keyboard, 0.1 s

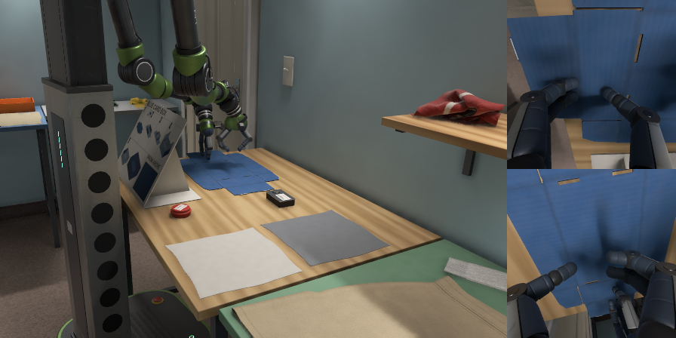R -69 465 1615, -10 99 -4, -92 -11 -37, 37, tips 0 -28 129, 12 27 131, -12 27 131. L -185 518 1740, 1 100 0, 35 0 -93, 34, tips 0 25 146, 12 -26 147, -12 -27 147. Base. Camera 537, 1 32 95, 100 -3 0

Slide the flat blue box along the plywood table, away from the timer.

R> a9 r1 w1 x1 L> a4 w5 index 0 2 -1
